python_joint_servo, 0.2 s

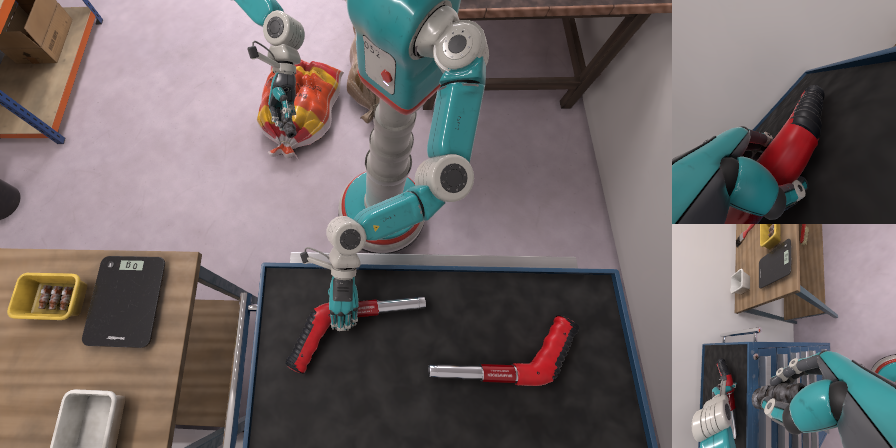R joints 108 53 -104 141 -142 46 33, 330 -5 1100, 42 91 0, 48 -22 -85, 12, tips 10 20 82, 15 38 82, 5 44 82, -7 28 37, -14 28 34. L joints 61 40 -52 68 7 -67 80, 502 305 974, 35 18 -92, -61 -71 -36, 23, tips 9 -16 81, 11 -50 82, 2 -48 81, -9 -51 80, -20 -52 72. Torso joints 405. Camera 516 388 1685, -18 -28 -94, -73 68 -6
right.servo_j([1.880, 0.924, -1.821, 2.457, -2.481, 0.805, 0.570])
right.gripper.move(0.012)
right.move_thumb(0.010, 0.020, 0.082)
right.move_index(0.015, 0.038, 0.082)
right.move_middle(0.005, 0.044, 0.082)
right.move_ring(-0.007, 0.028, 0.037)
right.move_little(-0.014, 0.028, 0.034)
left.servo_j([1.062, 0.692, -0.914, 1.186, 0.129, -1.173, 1.391])
left.gripper.move(0.023)
left.move_thumb(0.009, -0.016, 0.081)
left.move_index(0.011, -0.050, 0.082)
left.move_middle(0.002, -0.048, 0.081)
left.move_ring(-0.009, -0.051, 0.080)
left.move_little(-0.020, -0.052, 0.072)
torso.move(0.405)

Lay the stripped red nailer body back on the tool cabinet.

right.servo_j([1.880, 0.924, -1.821, 2.456, -2.481, 0.803, 0.570])
right.gripper.move(0.000)
right.move_thumb(0.012, 0.032, 0.078)
right.move_index(0.015, 0.035, 0.081)
right.move_middle(0.004, 0.036, 0.079)
left.servo_j([1.069, 0.698, -0.909, 1.195, 0.138, -1.184, 1.378])
left.gripper.move(0.059)
left.move_thumb(0.010, 0.009, 0.080)
left.move_index(0.013, -0.064, 0.082)
left.move_middle(0.002, -0.061, 0.083)
left.move_ring(-0.009, -0.062, 0.080)
left.move_little(-0.020, -0.061, 0.071)
